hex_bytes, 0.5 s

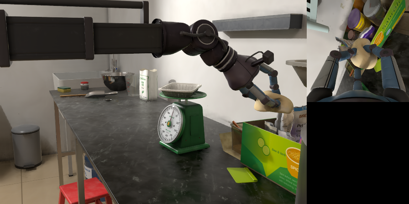R 299 145 751, 80 58 15, -57 81 -11, 20, tips 0 -8 145, 20 11 145, -20 11 145. Camera 397, 0 21 98, 100 0 0

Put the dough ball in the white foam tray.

3347B47128F684C83DF5C8007F280D80D80B8007FA80980E
